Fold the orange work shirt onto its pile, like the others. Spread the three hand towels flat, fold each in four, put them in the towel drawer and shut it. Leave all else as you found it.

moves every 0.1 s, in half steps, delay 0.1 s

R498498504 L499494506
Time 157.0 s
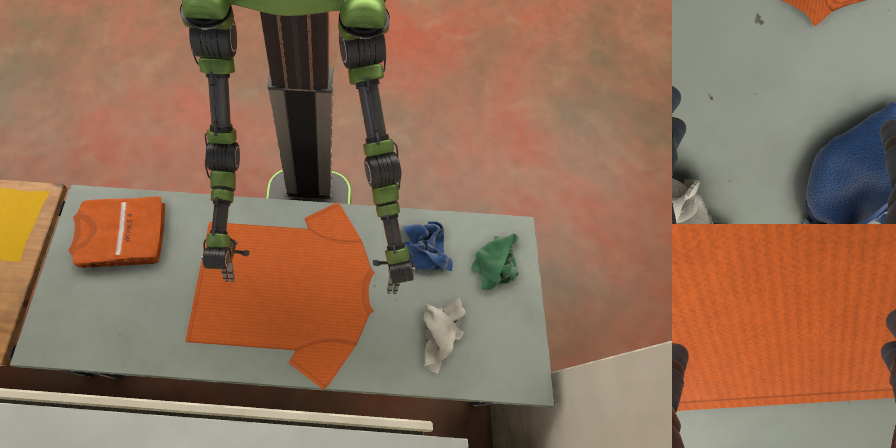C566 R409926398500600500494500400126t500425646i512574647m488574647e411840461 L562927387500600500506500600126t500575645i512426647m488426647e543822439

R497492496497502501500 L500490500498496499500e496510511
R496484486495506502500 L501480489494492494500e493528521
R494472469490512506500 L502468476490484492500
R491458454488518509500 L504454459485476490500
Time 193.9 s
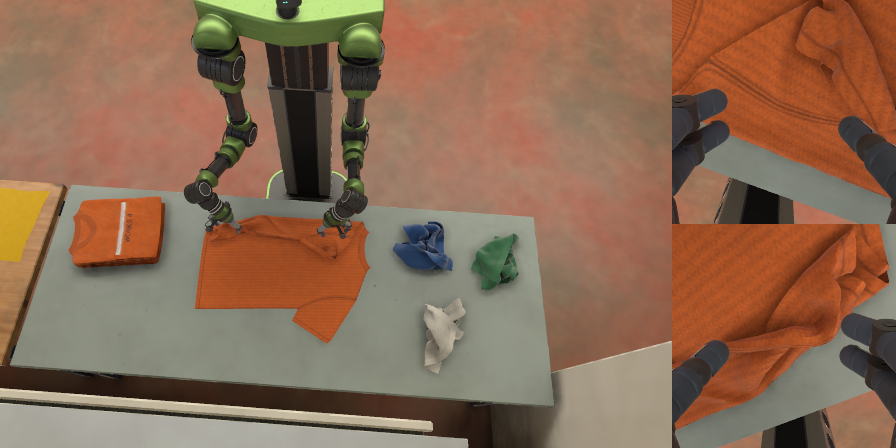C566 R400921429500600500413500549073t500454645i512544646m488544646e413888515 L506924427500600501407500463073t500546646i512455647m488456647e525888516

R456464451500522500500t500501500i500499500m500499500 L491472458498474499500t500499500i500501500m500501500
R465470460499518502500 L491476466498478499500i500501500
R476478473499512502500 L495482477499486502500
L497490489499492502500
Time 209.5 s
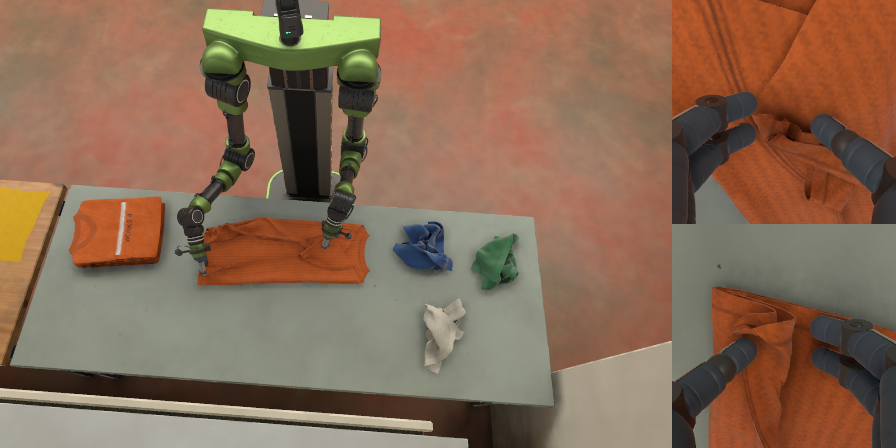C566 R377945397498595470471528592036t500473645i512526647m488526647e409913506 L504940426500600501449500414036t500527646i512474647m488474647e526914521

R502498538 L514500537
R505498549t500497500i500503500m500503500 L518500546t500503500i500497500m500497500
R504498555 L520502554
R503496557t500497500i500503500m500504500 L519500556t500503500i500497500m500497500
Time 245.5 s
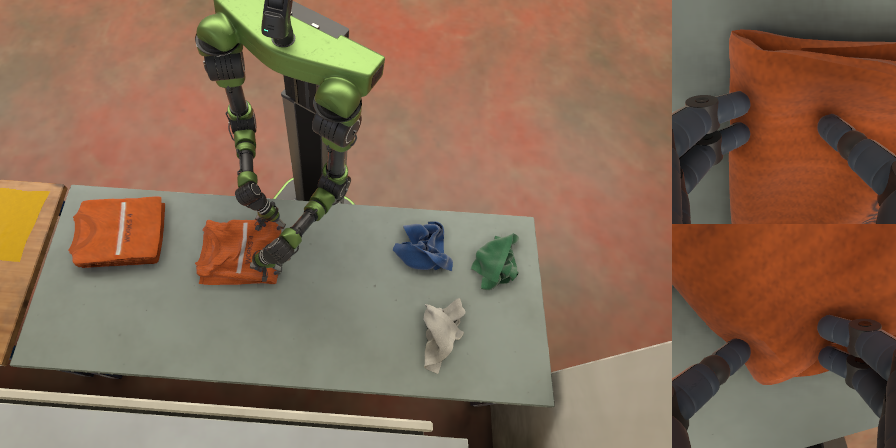C566 R442946444500600500409500541043t500470645i512529646m488529646e413895536 L441946395500600500400500502043t500531645i512470646m488471646e506896466

R494504506t500526491i500479494m500479494 L495504502t500474490i500520495m500521494
R495502504t500522491i500480494m500481494 L495502502t500478492i500518495m500518495
R495502504t500514496i500486497m500487497 L495500502t500488496i500512497m500512497
R494502506 L493500501t500494499i500509498m500509498
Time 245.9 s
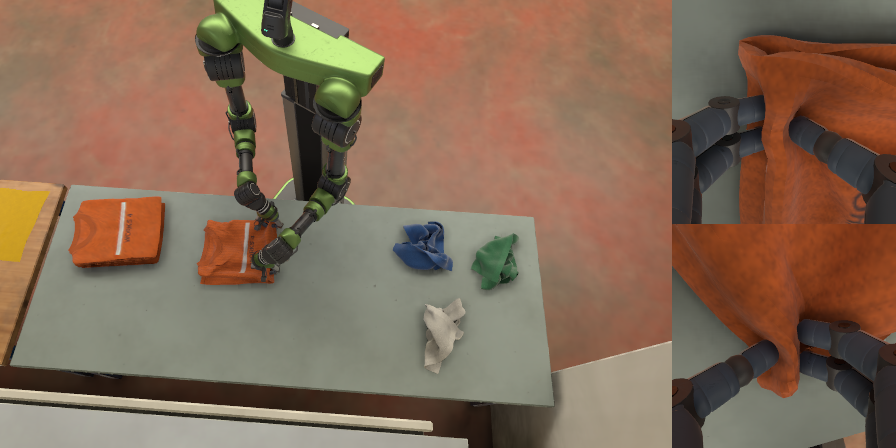C566 R441946444500600500409500541006t500490639i512514642m488513642e413895537 L440946395500600500400500502007t500509639i512485643m488486643e506896466

R494504506t500505500i500494499m500493499 L493502501t500496500i500507499m500507499
R493504505t500507498i500492498m500491498 L493504501t500494499i500508498m500508498
R493504505t500507499i500493499m500492498 L493504501
R493504505t500513495i500488496m500487495 L493502501t500487494i500514495m500514495
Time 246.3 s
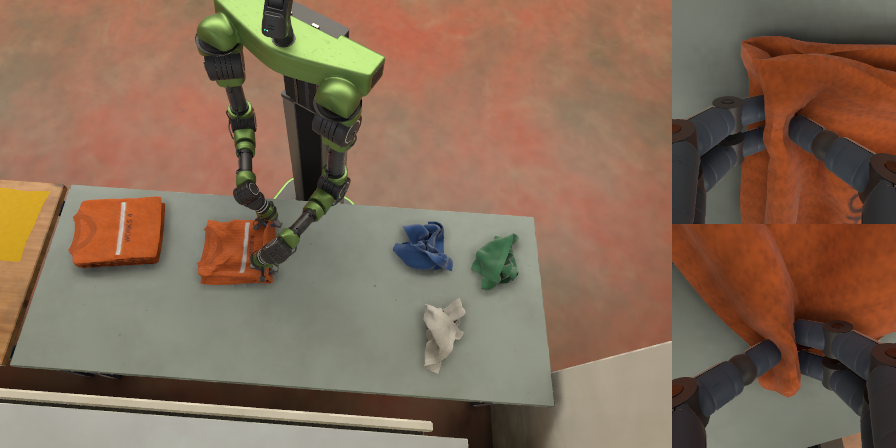C566 R440946444500600500409500541005t500490640i512512644m488512644e413895537 L439946395500600500400500502007t500510641i512486644m488486644e505896465

R492506507t500515494i500487496m500486495 L493504501t500486494i500515495m500515495
R492506507t500516493i500486495m500485494 L490504501t500485493m500516494
R491504509 L488504500i500515494
R491504509t500516492i500486494m500484493 L490504501t500485493i500516494
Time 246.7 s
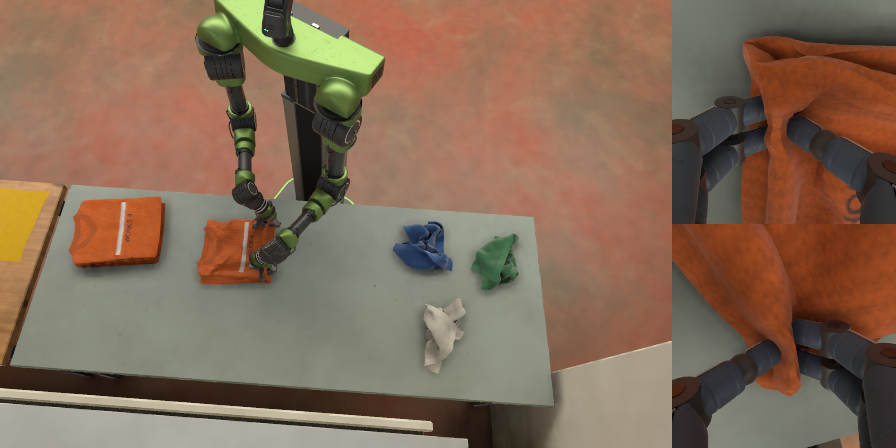C566 R438946445500600500409500541004t500490641i512511644m488512645e413895538 L437946395500600500400500502005t500509641i512486645m488487645e505896464

Rt500517492
hold
Lm500516494
Lt500484493
hold
Lt500484492m500517493
Lt500484492i500517493
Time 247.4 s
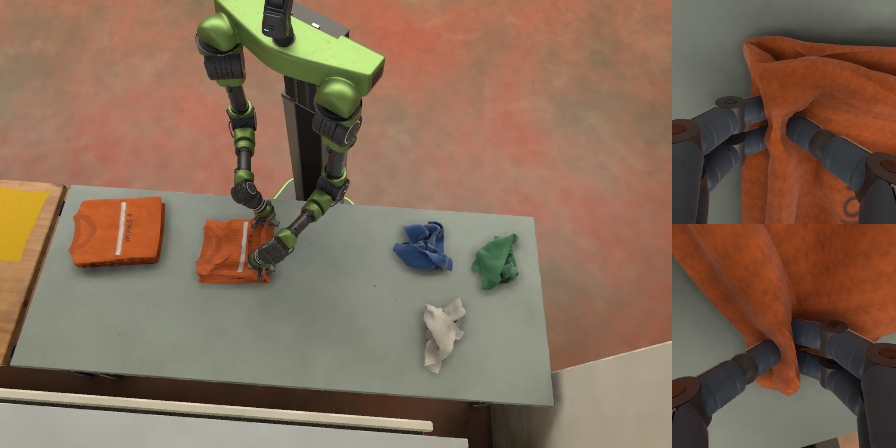C566 R438946445500600500409500541004t500490641i512511644m488511645e413895538 L436946395500600500400500502005t500509641i512487645m488487645e504896464

hold
R498500504 L499500502
R498492504e499486502 L499490502e500486500
R498478504e499472502 L499476502e500472500
R498462504e499456502 L500460500e500458500
R501446503i500485494e499452502 L500446500t500483492m500517493e500452500
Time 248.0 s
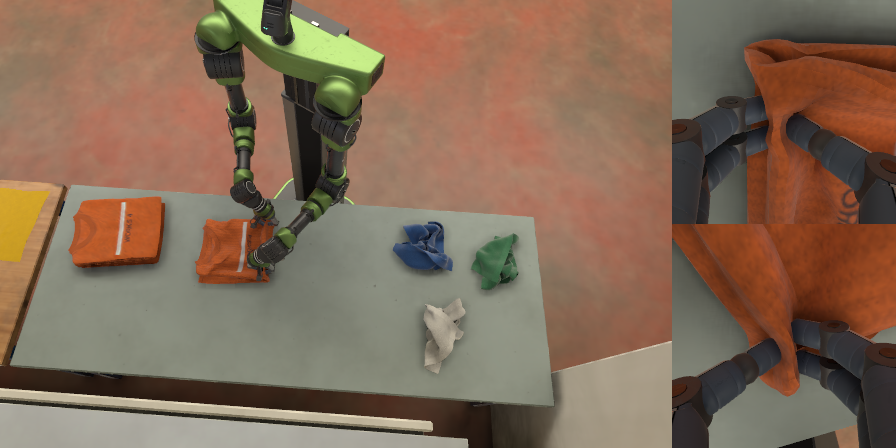C566 R437943445500600500409500541004t500491641i512511645m488511645e413891538 L436943395500600500400500502005t500509641i512487645m488488645e504892464

R501438503e500450500 L502438501e500450500
R501442503i500485493e500450500 L501442503e500450500
R501444503m500484493e500450500 L501444503t500483491e500450500
R501450503e500450500 L500450500i500517492e500450500
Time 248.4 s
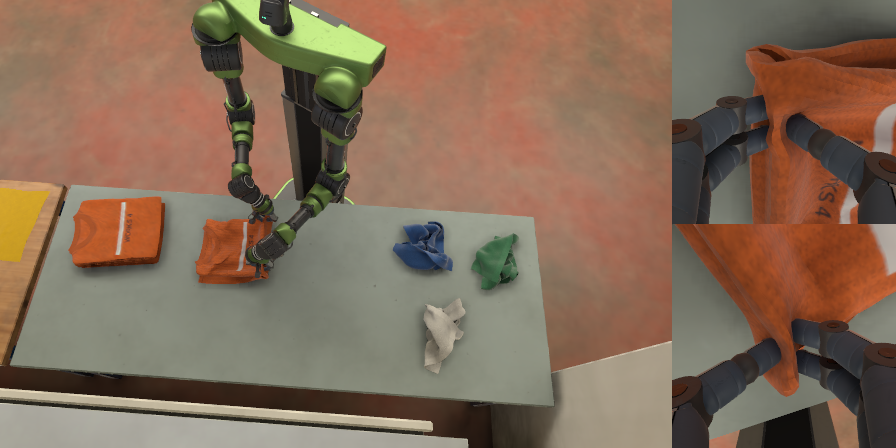C566 R437932446500600500409500541004t500491641i512511645m488511645e413882538 L436932395500600500400500502004t500509642i512487645m488488645e504883464

R502450501e500450500 L500450500e498450499
R501450503e500450500 L500450500e500450500
R501448503e500450500 L500448500e500450500
R501452503e499450502 L501450503e500450500
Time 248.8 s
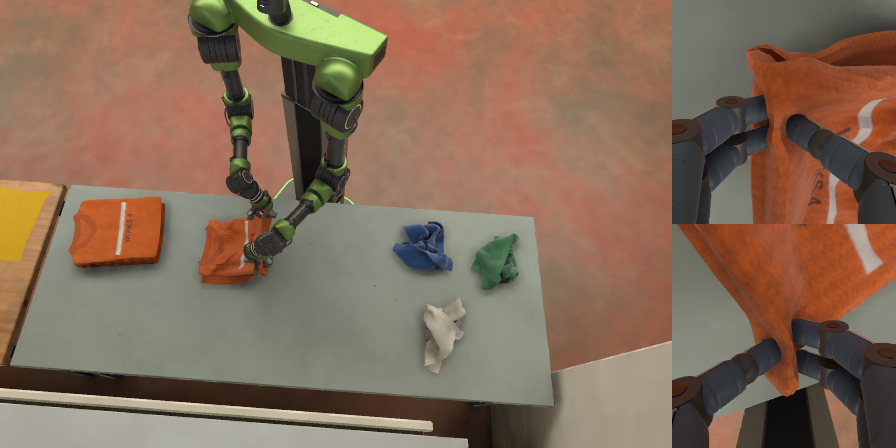C566 R437923446500600500409500541004t500491642i512511645m488511645e413873538 L436923395500600500400500502004t500509642i512487645m488488645e504874464

R501452503e500450500 L501450503e500450500
R501450503e500450500 L501448503e500450500
R501448503e500450500 L500450500e500450500
R501450503e500450500 L500450500e500450500
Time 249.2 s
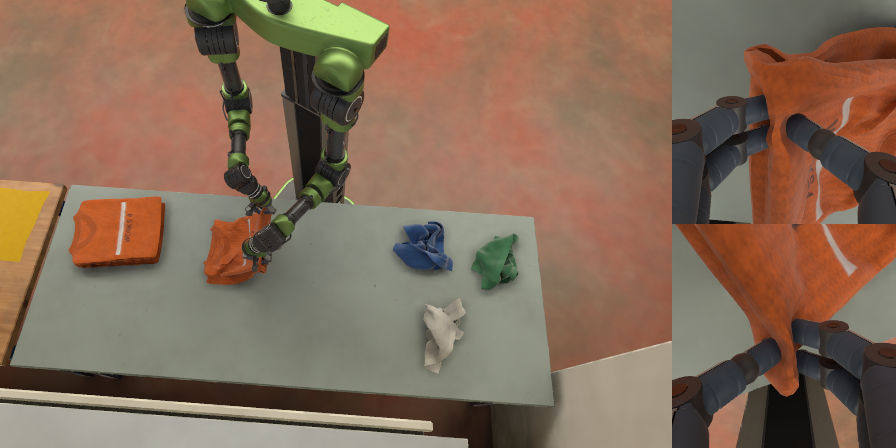C566 R437914446500600500409500541004t500491642i512511645m488511645e413864538 L436914395500600500400500502004t500509642i512487645m488488645e504865464

R501450503e500450500 L502450501e500450500
R501450503e500450500 L502448501e500450500
R501452503e500450500 L502452501e500450500
R501460503e499450502 L499460502e500450500
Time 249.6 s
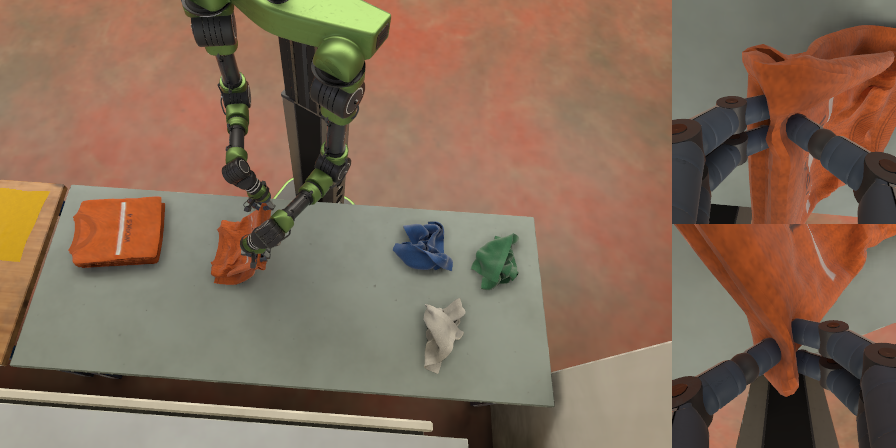C566 R437905446500600500409500541004t500491642i512511645m488511645e413855538 L436905395500600500400500502004t500509642i512487645m488488645e504856464

R501474503e499460502 L499472502e500460500
R501486503
L502494501
hold
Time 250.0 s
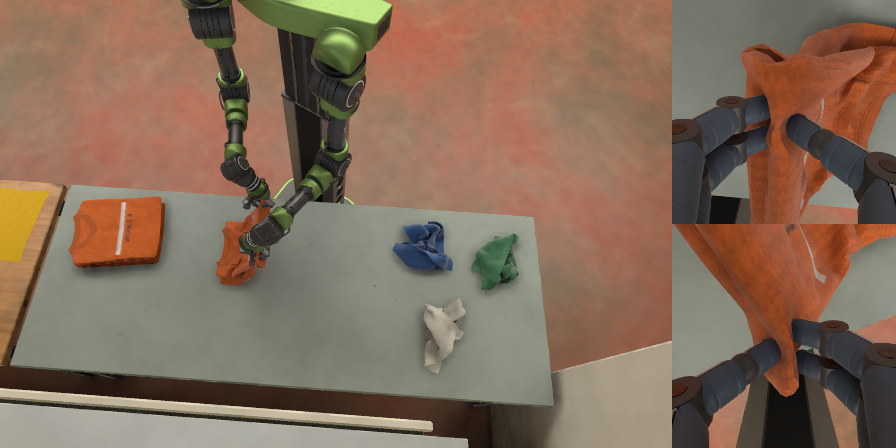C566 R437902446500600500409500541004t500491642i512511645m488511645e413850539 L436902395500600500400500502004t500509642i512487645m488488645e504851464

hold
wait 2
R496486503500502504500 L496486503500500504500
R489472503500504509500 L489472503500500509500
R480454503500504513500 L480454503500500513500
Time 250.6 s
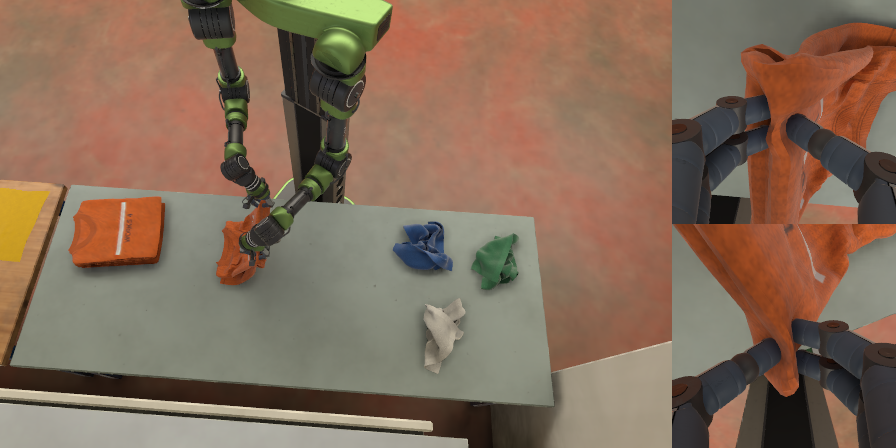C566 R436900446498600500409498542004t500491642i512511645m488511645e413850539 L435900395498600500400498502005t500509642i512487645m488488645e505851464

R475442504500506516500 L475442504500500516500
R470434504499506518500 L470434504501500519500
R469432506500508521500 L469432503500500521500m500517492
R468432505500508521500 L467432502500500521500i500517493
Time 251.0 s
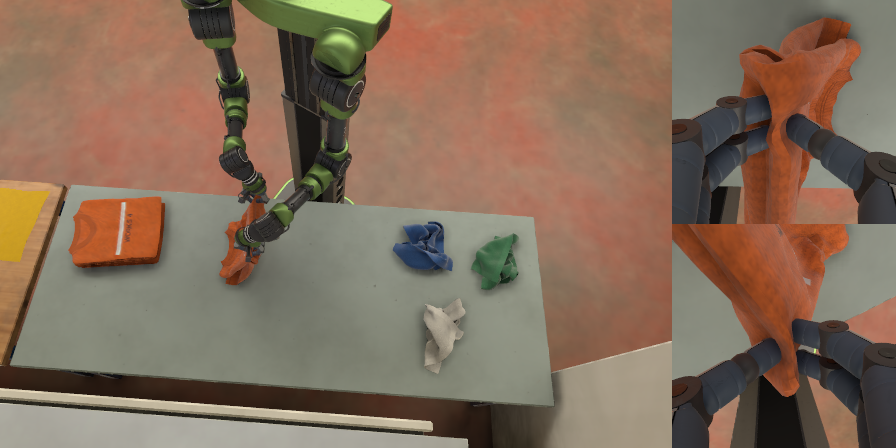C566 R431890446487599500411489545003t500491641i512511645m488511645e413850538 L430890396487599501401487502004t500509642i512487645m488488645e504851464

R468434505499508522500 L466432504502500522500
R466436504499506522500t500517492i500484493 L464434503502500522500
R463436505501506523500m500483493 L463436505502500522500
R460436506501506523500 L461436504501500523500
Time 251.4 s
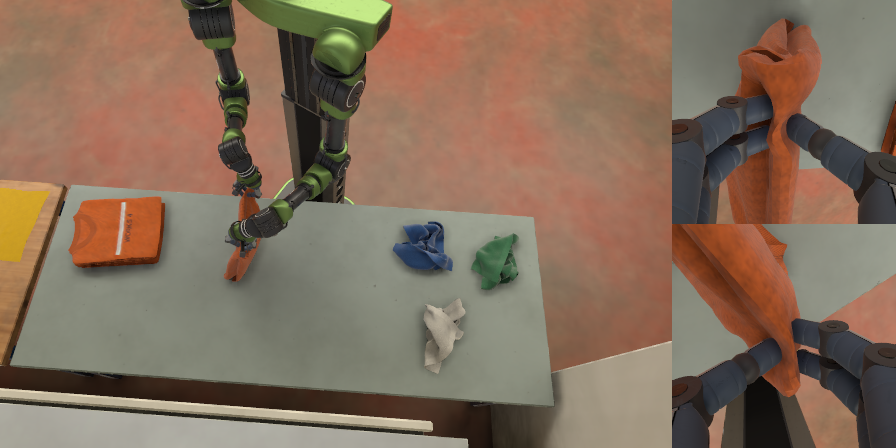C566 R424878447474597501416477549003t500491641i512511645m488512645e413851535 L423878396474597502403474502004t500509642i512488645m488488645e503851463

R460438506501506523500 L459436505501500523500t500482491
R460438506499506522500t500517491 L459438505501500523500
R459438507499506522500 L460438506501500523500
R459438507498506524500 L460438506501500523500
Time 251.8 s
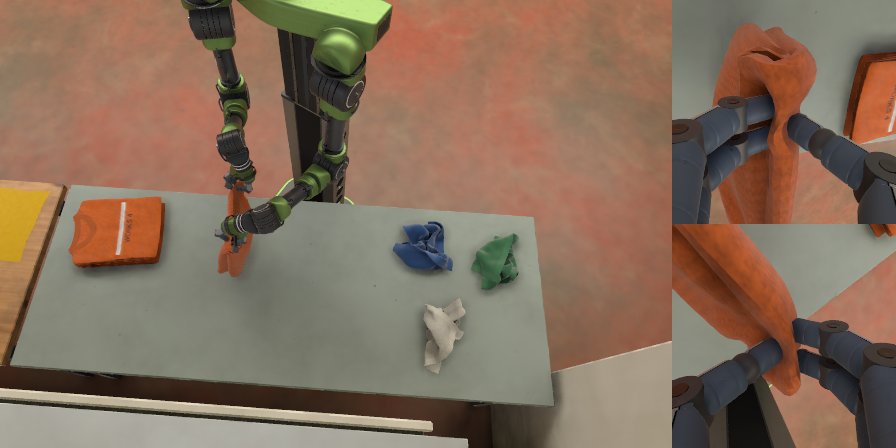C566 R417867447461592502421466552003t500491641i512512645m488512646e414851530 L415867397461592502408461501005t500510642i512488645m488488645e502851461

R459440507500506525500 L459438505503500524500i500517493m500517493
R460440506500506525500 L459438505501500523500
R461442504499506522500m500482492 L461440504501500523500t500481490
R468454505499504518500i500483492 L469450503501500519500
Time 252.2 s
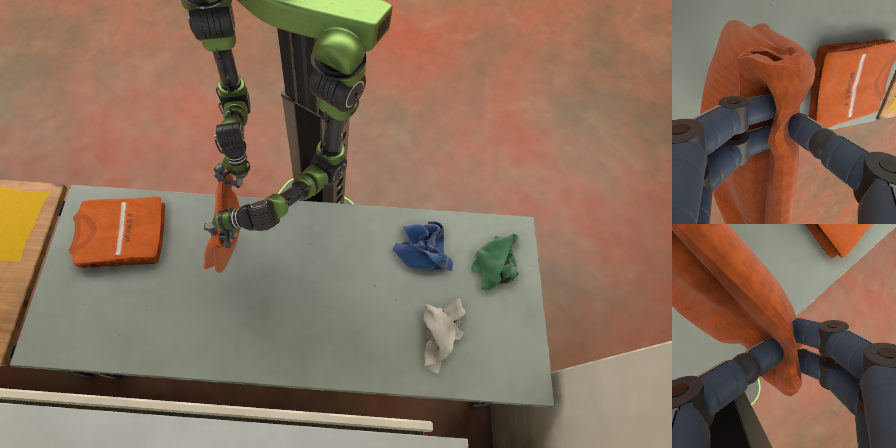C566 R409856448449586503429455554003t500492641i512512646m488512646e415851525 L407856397449586503414449501004t500510643i512488645m488489645e500850459

R479472505499502511500 L476462503501500514500
L485476503500500509500
hold
Lm500517492
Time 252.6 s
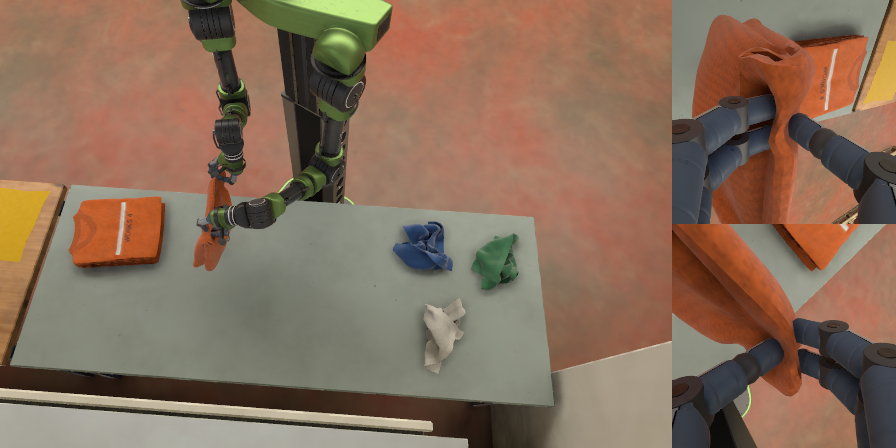C566 R406853448445583503431452555003t500492641i512512646m488512646e415851524 L404851398443582503418443501004t500510643i512488645m488489645e499850458

hold
hold
hold
hold
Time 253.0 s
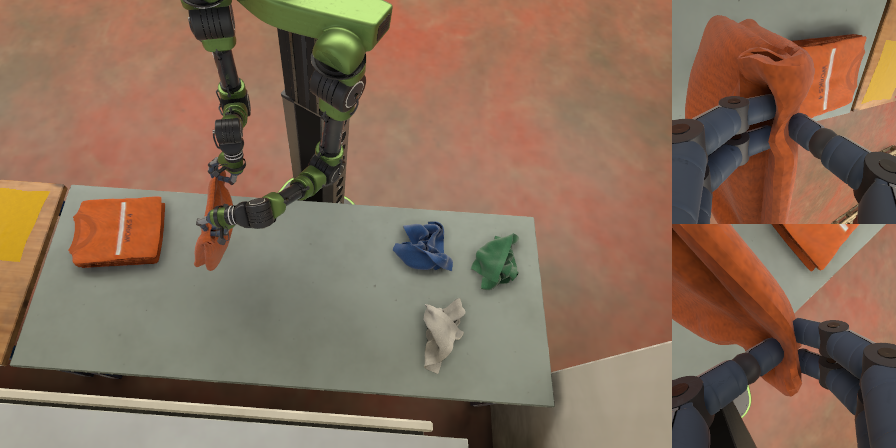C566 R406853448445583503431452555003t500492641i512512646m488512646e415851524 L404851398443582503418443501004t500510643i512488645m488489645e499850458

hold
hold
hold
hold
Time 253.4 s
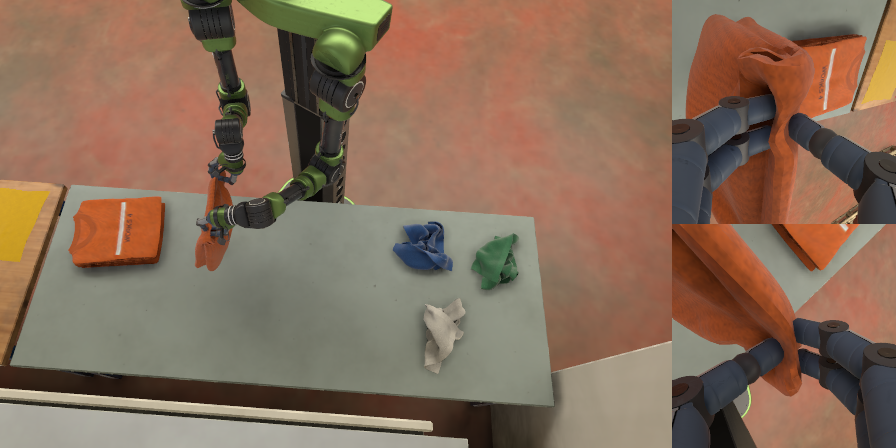C566 R406853448445583503431452555003t500492641i512512646m488512646e415851524 L404851398443582503418443501004t500510643i512488645m488489645e499850458

hold
hold
hold
hold
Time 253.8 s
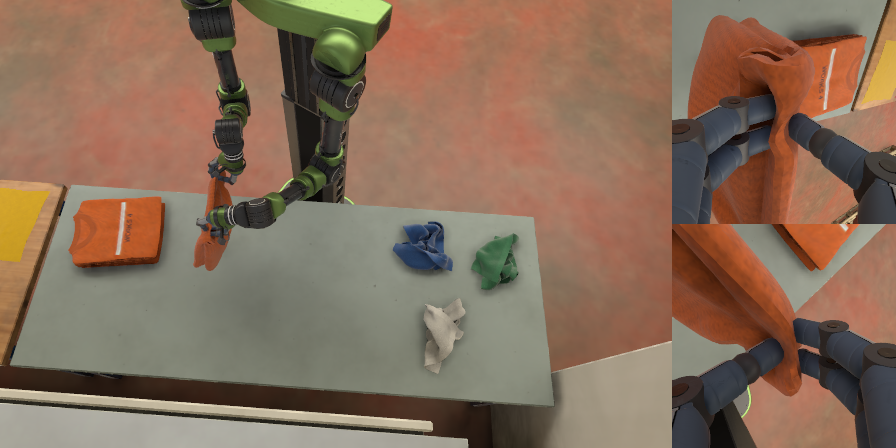C566 R406853448445583503431452555003t500492641i512512646m488512646e415851524 L404851398443582503418443501004t500510643i512488645m488489645e499850458

hold
hold
hold
hold
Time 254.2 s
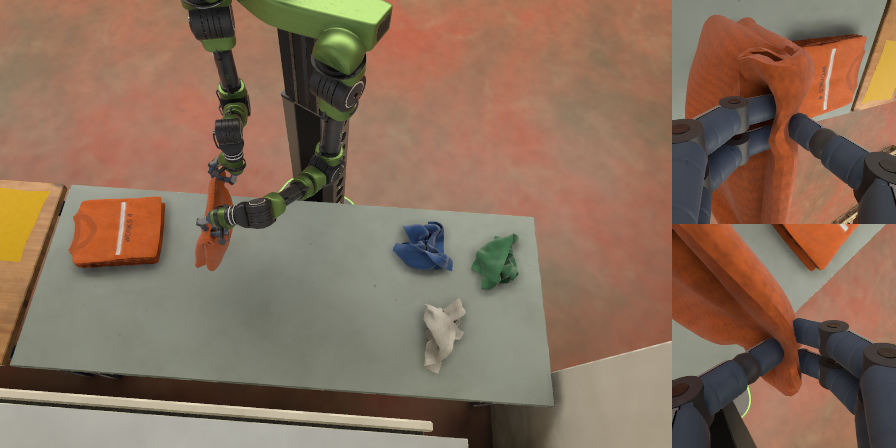C566 R406853448445583503431452555003t500492641i512512646m488512646e415851524 L404851398443582503418443501004t500510643i512488645m488489645e499850458

hold
hold
hold
hold
hold
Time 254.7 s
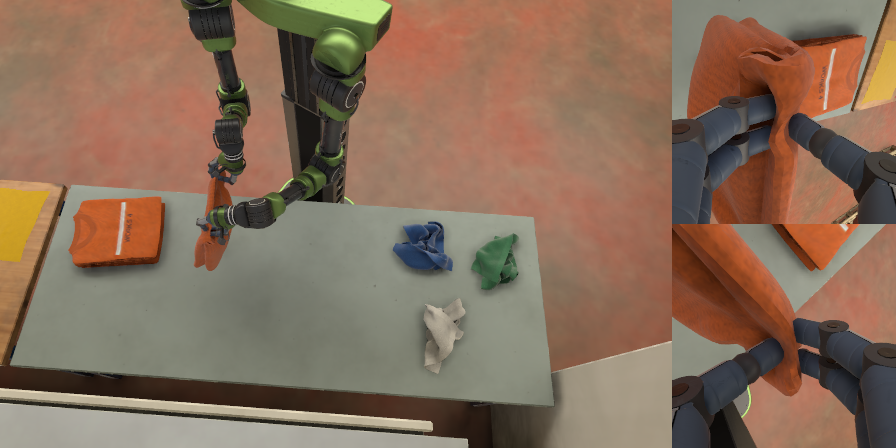C566 R406853448445583503431452555003t500492641i512512646m488512646e415851524 L404851398443582503418443501004t500510643i512488645m488489645e499850458

hold
hold
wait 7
B501497500
B504490499
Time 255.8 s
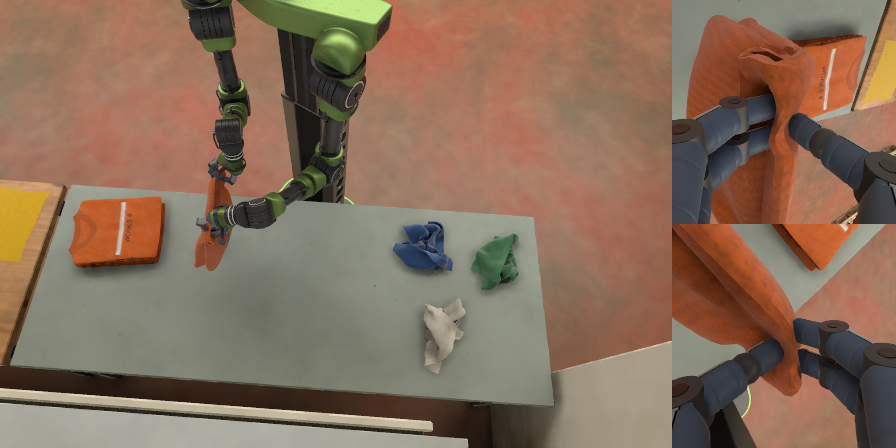C566 R406853448445583503431452555003t500492641i512512646m488512646e415851524 L404851398443582503418443501004t500510643i512488645m488489645e499850458

B508483498
L494500503500500500500 B511476498
R491500504500500500500 L489500503 B513469497
B516462496
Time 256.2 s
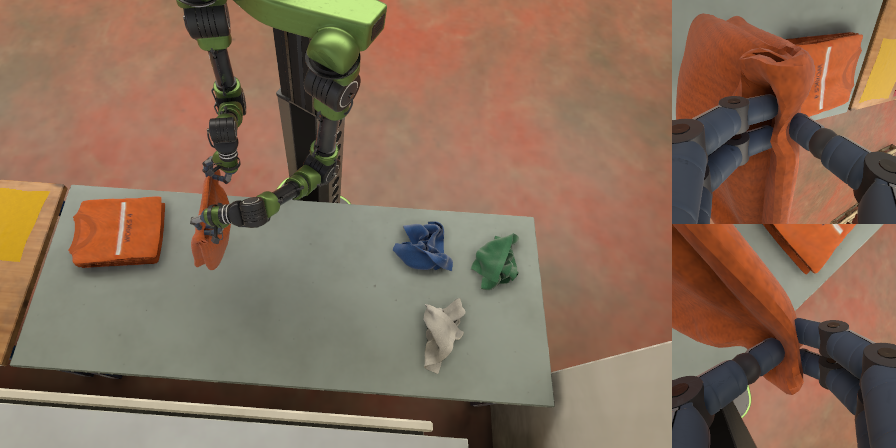C566 R397853450444583504432452555003t500492641i512512646m488512646e404851526 L395851399443582504418443501004t500510643i512488645m488489645e487850459

B518456495
B520451495
B522447495
B524444495
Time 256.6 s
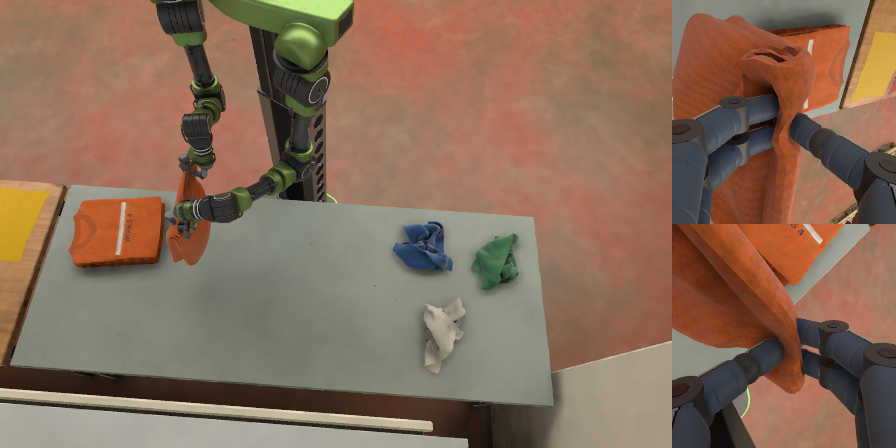C566 R375853455444583504433452556003t500492641i512512646m488512646e381851531 L371851405443582505418443502004t500510643i512488645m488489645e464850463

B526440494
B527437494
L498498504 B527436494
B527436493
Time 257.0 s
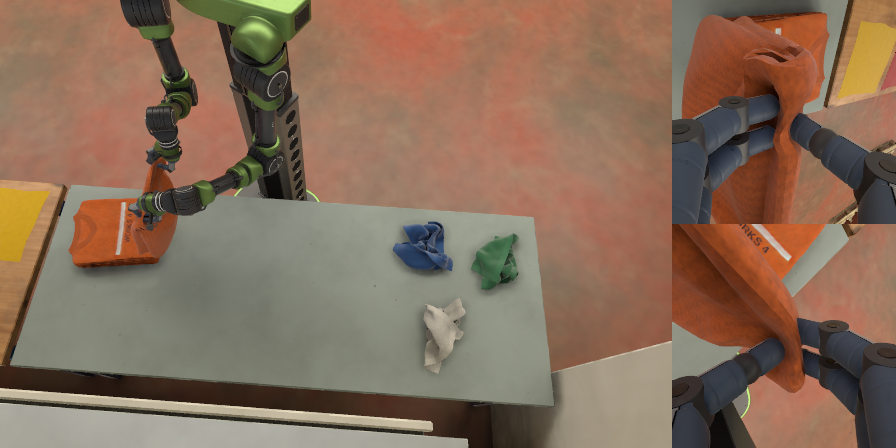C566 R345853462444583505434452557003t500492641i512512646m488512646e353851538 L341851411443582506418443504004t500510643i512488645m488489645e434850469

B527436493
B526436494
R503498504 B525438494
B525441494
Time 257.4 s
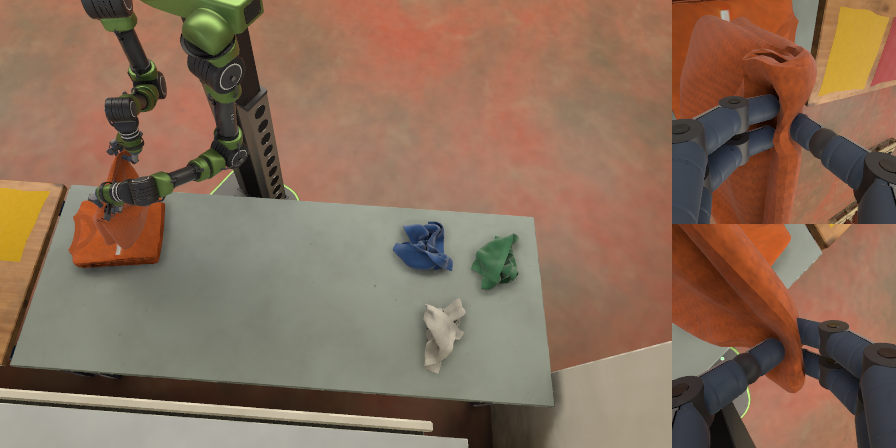C566 R313853470445583506435452559003t500492641i512512646m488512646e323851546 L308851420443582507418443505004t500510643i512488645m488489645e403850475

B524445495
B522449495
B519454495
B517460496
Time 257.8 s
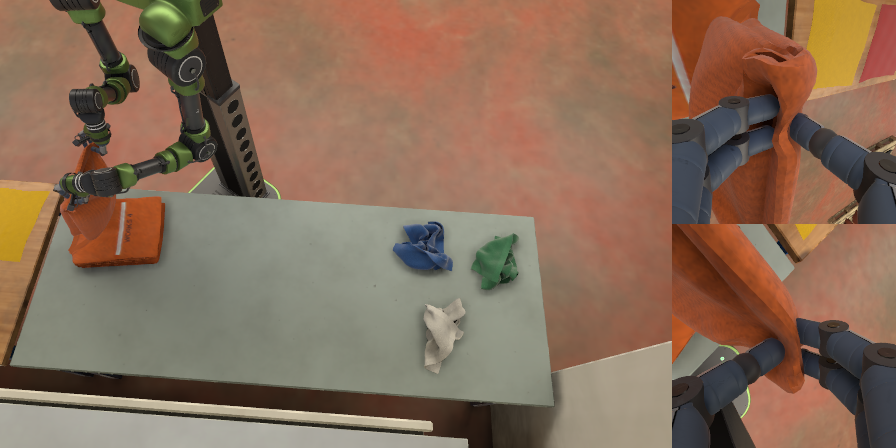C566 R287853478445583507436452560003t500492641i512512646m488512646e299851553 L280851428444582508418443507004t500510643i512488645m488489645e378850481

B515466497
B512472497
B509479498
B506486499
